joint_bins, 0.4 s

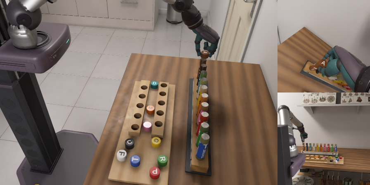R joints -29 52 -30 74 32 24 -8, 723 120 164, 0 0 -100, 100 -2 0, 15, tips 15 26 125, 15 68 126, 6 44 69, -10 41 61, -21 40 55. Torso joints 775. Base. Camera 613 -753 685, -14 74 -65, 98 18 -1

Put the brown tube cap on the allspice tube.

129 128 129 129 128 128 127 1 128 128 128 128 128 128 128 128 128 128 128 128 128 128 128 128 128 128 128
